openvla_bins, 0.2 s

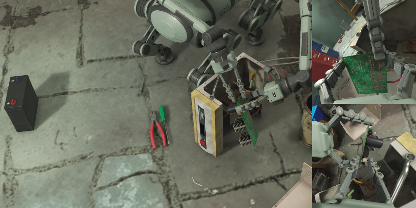R 300 -30 1826, 41 88 25, -87 30 38, 26. L 297 3 1795, -87 36 34, 24 -31 92, 110. Camera 1668, -11 -64 -76

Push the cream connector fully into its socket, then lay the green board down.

128 128 128 128 128 128 0 128 128 128 128 128 128 223
